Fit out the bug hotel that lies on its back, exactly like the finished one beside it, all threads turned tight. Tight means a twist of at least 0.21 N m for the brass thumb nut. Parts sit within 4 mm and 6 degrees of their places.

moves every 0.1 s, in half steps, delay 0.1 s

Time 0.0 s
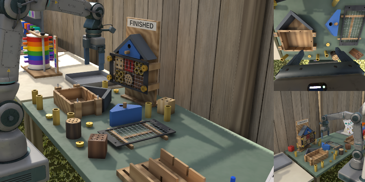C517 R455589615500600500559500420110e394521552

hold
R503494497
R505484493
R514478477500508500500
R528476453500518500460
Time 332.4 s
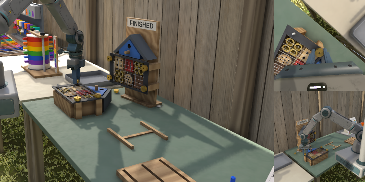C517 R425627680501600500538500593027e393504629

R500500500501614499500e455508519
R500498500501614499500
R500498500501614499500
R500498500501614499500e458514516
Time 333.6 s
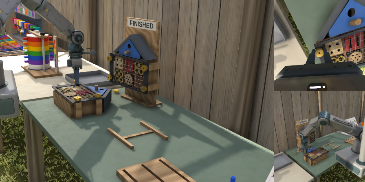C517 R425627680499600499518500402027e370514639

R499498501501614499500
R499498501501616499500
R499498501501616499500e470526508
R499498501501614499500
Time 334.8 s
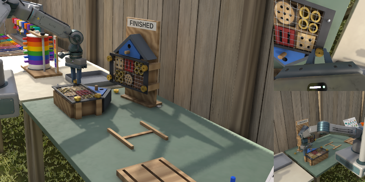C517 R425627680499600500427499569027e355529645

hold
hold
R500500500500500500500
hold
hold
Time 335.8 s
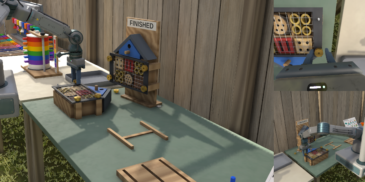C517 R425627680500600500441499581039e354531645

hold
R501500499501478499500
R501498499501442499500
R501498499500412500500e510484496
R500498500497394500500
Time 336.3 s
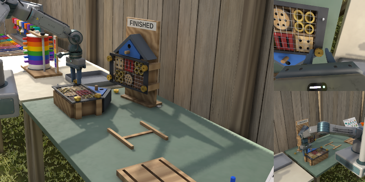C517 R425627680500600501427499568039e355529644

R499500501499386499500
R499500501500382500500e519476494
R499500499499382501500
R499500499499382501500
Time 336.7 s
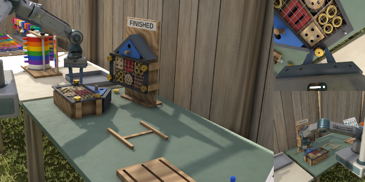C517 R425627680500600501400500493039e358524643

R501498499500384500500e523476493
R501500499500384500500
R500500500499384499500
R500500500499382499500e525478491
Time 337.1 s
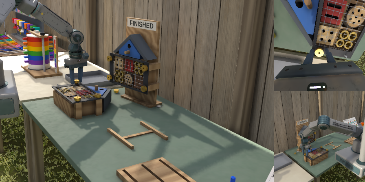C517 R425627680499600500441499419039e364519642

R501498499499382501500
R500500500499384501500
R501500499500384500500e527478489
R500500497500384500500
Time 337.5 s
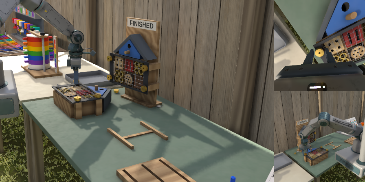C517 R425627680499600499524499403039e370514639

R500498500499384499500
R503500500499384499500
R500500500499384501500e535482485
R499500499499384501500
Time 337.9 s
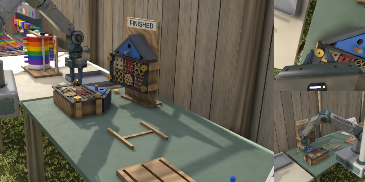C517 R425627680501600499589499455039e377510636

R500500500500382500500
R501500499500384500500e536486483
R501498499500384500500
R499500499499384499500
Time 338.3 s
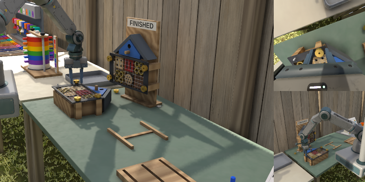C517 R425627680501600500592500539039e385506633

R500500500499384499500
R500500500499384501500e539494484
R500500500499384501500
R500500500500384500500
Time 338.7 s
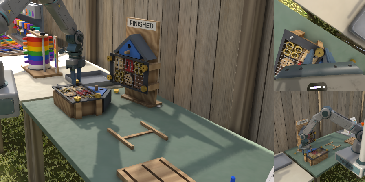C517 R425627680501600500530500596039e393504629

R500500500500392500500
R501500499500404500500
R500500500500432500500
R499500499500470500500
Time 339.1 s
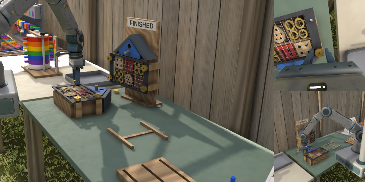C517 R425627680500600501452500588039e402504625

R499500499500494500500
hold
R500500500500500500481
hold
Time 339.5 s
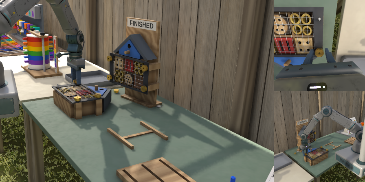C517 R425627680500600501441500580039e403504624

hold
hold
Re494500503
R500500500500524500490
R500500500500558500500
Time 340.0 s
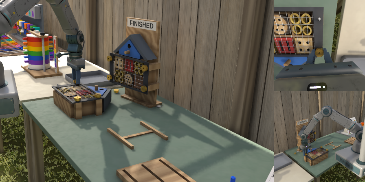C517 R425627680500600501440500580027e403504624

R500500500500588500500
R500500500500606500500e458502519
R500500500501614501500
R500500500501616499500
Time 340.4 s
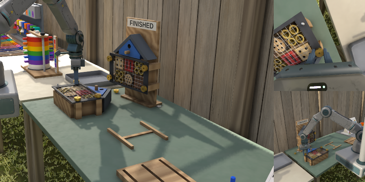C517 R425627680501600500495500600027e397504627

R500500500501618499500
R500500500503618500500e456508520
R500500500501616499500
R500500500501616499500
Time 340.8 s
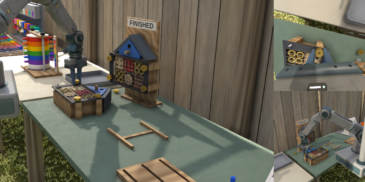C517 R425627680500600499573500568027e388505632

R500500500501616499500
R500500500501616499500e458516516
R500500500501618499500
R500498500501618499500
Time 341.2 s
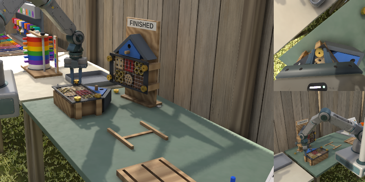C517 R425627680500600499599500489027e380509635

R500498500501616499500
R500498500501616499500e460520515
R500498500501616499500
R500498500500616497500
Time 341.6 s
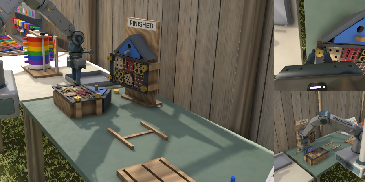C517 R425627680499600499555500417027e372513639

R500498500500618497500
R500498500501618499500e465526512
R500498500501616499500
R499498501501616499500
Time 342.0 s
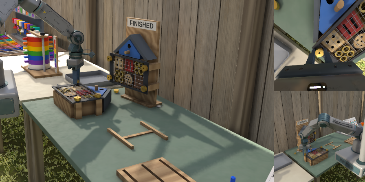C517 R425627680499600500472499404027e366518641

R499498501501618499500e473524509
R499498501501618499500
R499498501501618499500
R499498501501616499500e476524506
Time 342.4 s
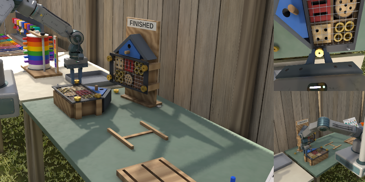C517 R425627680499600500409499459027e360523643

R499498501501616499500
R499498501501618499500e474524504
R499498501501610499500
R499498501501598499500
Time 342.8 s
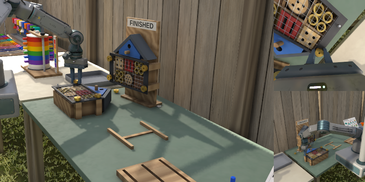C517 R425628680499600500410499543027e356528644

R499498501501568499500e486514502
R499498501501530499500
hold
hold
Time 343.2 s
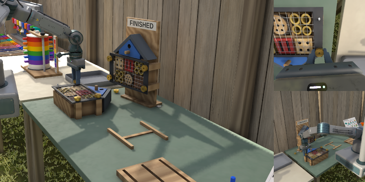C517 R425628680500600500442499581027e354531645

R500500500500500500500
hold
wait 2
R500500500500498500512
hold
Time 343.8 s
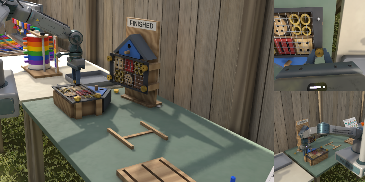C517 R425628680500600500443499582027e354532645

hold
hold
R500500497500496500500
R501500499500468500500
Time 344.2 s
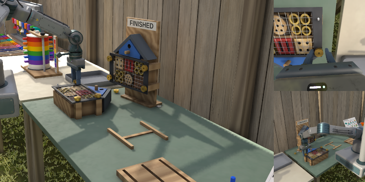C517 R425628680500600501442499581039e354531645

R500498500500432500500
R500498500500406500500e510482496
R499500499500390500500
R500500500499384499500e514480495
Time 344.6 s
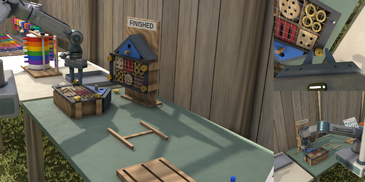C517 R425627680499600501409499541039e356529645

R500498500499384499500
R499500499500384500500e519476494
R499500499500382500500
R501500499499382501500e523478493
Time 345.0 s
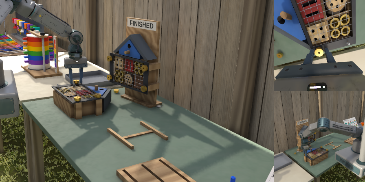C517 R425627680499600501410500457039e359524643

R501498499497384500500
R501500499500384500500
R500500500500384500500e525476491
R501498499500384500500
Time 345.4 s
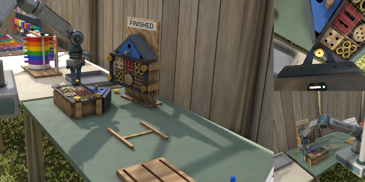C517 R425627680499600500475500403039e365518641

R500500500497382500500
R501500499497382500500e527480489
R500500500500384500500
R500498500500384500500
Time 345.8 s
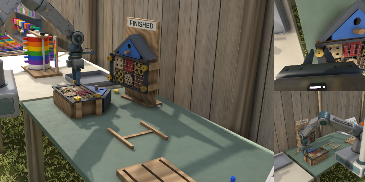C517 R425628680500600499558499418039e371514639

R501498499500384500500e532482487
R501500499497384500500
R499502499497384500500
R500500500500382500500
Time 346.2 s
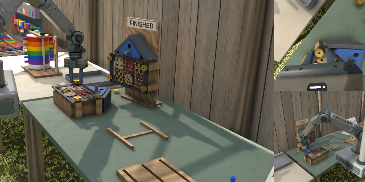C517 R425627680501600499600499491039e378509636

R501500499500384500500
R500500500500384500500e536488483
R499500501500384500500
R500500500500384500500
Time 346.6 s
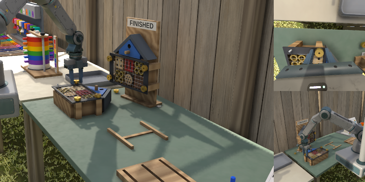C517 R425627680501600500571499570039e386506632

R501500499497384500500
R501500499499384499500e538494482
R500500500500384500500
R499500499500394500500
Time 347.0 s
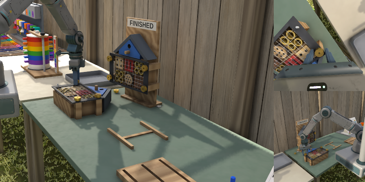C517 R425627680501600501493500600039e395504628

R500500500499410501500e530500486
R500500500499444501500
hold
R499500499
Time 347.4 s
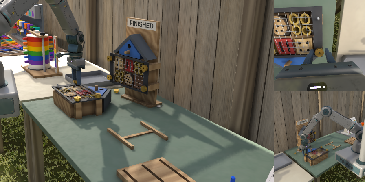C517 R425627680500600500442500581039e401504625

hold
R500500500501500499481
R500500500
hold
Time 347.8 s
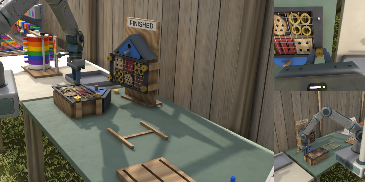C517 R425627680501600501442500581027e401504625

hold
R500498500500504500500
R500500500500534500490
R500500500500568500500
R500498500500594500500
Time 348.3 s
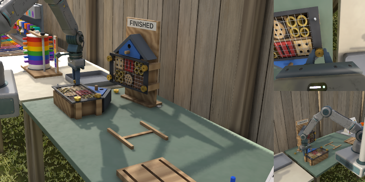C517 R425627680501600501456500590027e400504626

R500498500501610501500e458502519
R500498500501616501500
R500498500501616499500
R500498500501616499500
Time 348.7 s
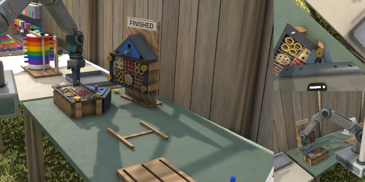C517 R425628680501600500535500594027e392505630

R500498500501618499500e458510519
R500498500501618499500
R500498500501616499500
R500498500501616499500e457516518
